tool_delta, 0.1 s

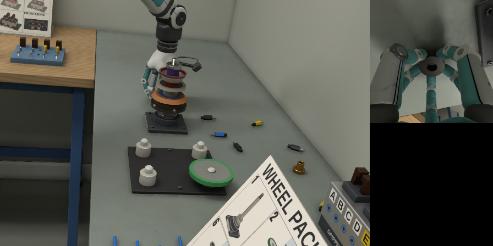R 2 537 1278, 0 100 0, -92 0 -38, 36, tips 0 -26 146, 26 -8 146, 16 21 146, -15 21 146, -24 -8 146. Base. Camera 1384, 6 43 90, 99 -14 0

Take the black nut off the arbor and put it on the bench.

R499499505500500500485t500527484i464508475m475470474r524472475l534511477 B500500500
